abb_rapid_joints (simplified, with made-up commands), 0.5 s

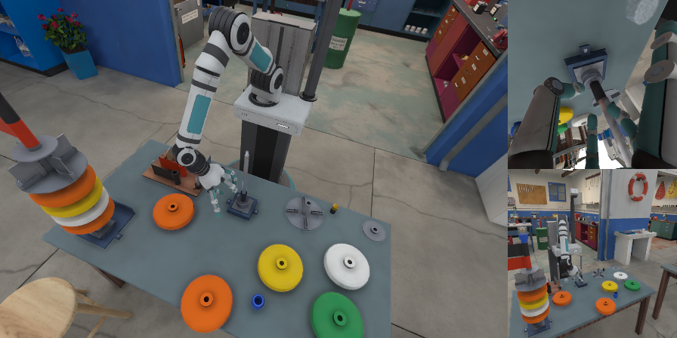R joints 13 41 109 31 59 -153, 482 19 137, -27 51 -82, -38 72 58, 50, tips 0 -33 147, 113 -37 129, 19 27 147, -20 27 147, -113 -37 129. Torso joints 602. Base. Camera 1009 274 913, -65 -19 -74, -37 93 8
MoveAbsJ [12.8,40.7,108.5,30.9,59.3,-153.4], v10, fine, tool0;
g_MoveTo 50.1;
Set_thumb [0.0,-32.8,146.8];
Set_index [113.0,-36.9,128.9];
Set_middle [19.3,27.0,146.7];
Set_ring [-19.6,26.8,146.8];
Set_little [-112.5,-36.6,129.2];
Set_torso [601.7];
Set_base [0.0,0.0,0.0];

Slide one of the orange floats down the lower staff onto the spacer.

MoveAbsJ [7.3,42.7,101.5,28.2,53.7,-147.8], v150, fine, tool0;
g_MoveTo 78.6;
Set_thumb [0.0,-48.7,146.9];
Set_index [113.1,-37.0,129.4];
Set_middle [28.3,39.1,146.7];
Set_ring [-28.5,38.9,146.8];
Set_little [-111.9,-36.0,130.0];
Set_base [-0.1,0.0,0.0];
